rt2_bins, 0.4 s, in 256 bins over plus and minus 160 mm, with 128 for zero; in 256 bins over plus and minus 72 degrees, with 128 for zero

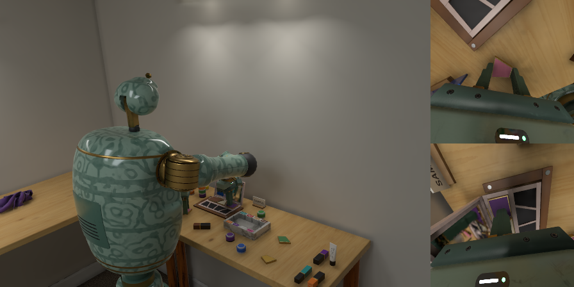R 529 -7 25, 3 0 -100, -100 0 -3, 0. L 371 122 19, 0 0 -100, -76 -64 0, 40. Base. Camera -635 -1083 837, 68 67 -31, 68 -73 -7

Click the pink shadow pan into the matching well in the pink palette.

0 121 96 172 128 129 133 255 148 109 167 129 127 112 255 128 128 128
